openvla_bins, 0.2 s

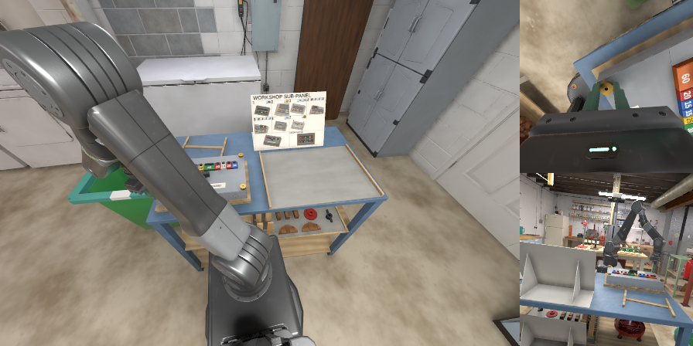R -420 83 697, 0 68 74, 26 -71 65, 24. Camera 667, 0 -67 -74

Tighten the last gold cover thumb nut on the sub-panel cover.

128 128 128 128 128 128 80
